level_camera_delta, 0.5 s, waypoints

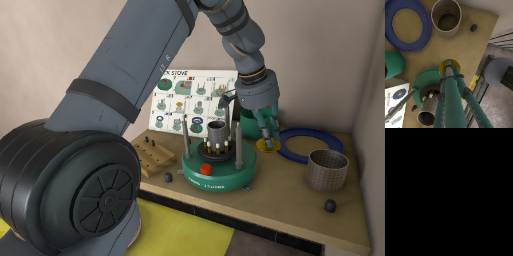R 188 359 572, 28 95 10, 53 -6 -85, 19. Base. Camera 523, -5 46 88, 99 11 0

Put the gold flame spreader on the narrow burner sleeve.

R437438576492490503491 B500501500
